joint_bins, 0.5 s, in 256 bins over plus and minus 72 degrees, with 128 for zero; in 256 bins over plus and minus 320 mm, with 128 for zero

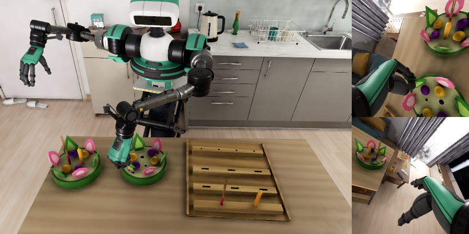R joints 101 107 -71 121 -88 75 -165, 393 -438 1092, 0 0 -100, 100 0 0, 96, tips 15 -12 123, 21 106 124, 4 106 125, -13 107 122, -28 104 102. L joints 98 16 -91 55 86 -76 17, 623 68 946, -35 16 -92, -85 36 38, 0, tips 15 -37 124, 24 -52 126, 7 -52 126, -10 -42 57, -22 -41 52. Torso joints 243. Base. Camera 1191 392 1630, -78 -19 -60, -26 96 3

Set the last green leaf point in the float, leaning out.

128 128 128 128 128 128 128 255 128 128 128 128 128 128 128 128 128 128 128 128 128 128 128 127 131 127 134 124 132 131 0 129 128 128 128 128 128 128 128 128 128 128 128 128 128 128 128 128 128 128
